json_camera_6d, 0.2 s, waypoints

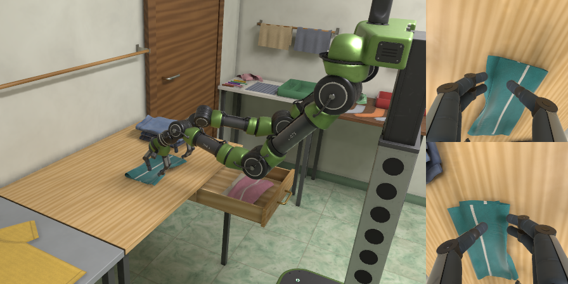R -150 48 1769, -23 85 48, 81 44 -39, 32, tips 0 -25 146, 12 24 147, -12 24 147. L -243 117 1605, -22 85 48, -93 -33 14, 32, tips 0 25 146, 12 -24 146, -12 -24 147. Base. Camera 1631, 5 -91 -41
{"right": {"position": [-0.150, 0.048, 1.769], "rotation": [0.539, -0.301, 0.787, 0.811, 0.438, -0.388], "gripper": 0.032, "thumb": [0.000, -0.025, 0.146], "index": [0.012, 0.024, 0.147], "middle": [-0.012, 0.024, 0.147]}, "left": {"position": [-0.243, 0.117, 1.605], "rotation": [-0.280, 0.416, -0.865, -0.934, -0.328, 0.144], "gripper": 0.032, "thumb": [0.000, 0.025, 0.146], "index": [0.012, -0.024, 0.146], "middle": [-0.012, -0.024, 0.147]}, "base": [0.000, 0.000, 0.000]}

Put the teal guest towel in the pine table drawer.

{"right": {"position": [-0.154, 0.050, 1.772], "rotation": [0.539, -0.302, 0.786, 0.811, 0.436, -0.389], "gripper": 0.032, "thumb": [0.000, -0.025, 0.146], "index": [0.012, 0.024, 0.147], "middle": [-0.012, 0.024, 0.147]}, "left": {"position": [-0.247, 0.120, 1.608], "rotation": [-0.279, 0.416, -0.865, -0.935, -0.324, 0.146], "gripper": 0.033, "thumb": [0.000, 0.025, 0.146], "index": [0.012, -0.024, 0.146], "middle": [-0.012, -0.024, 0.147]}, "base": [0.038, 0.002, 0.000]}
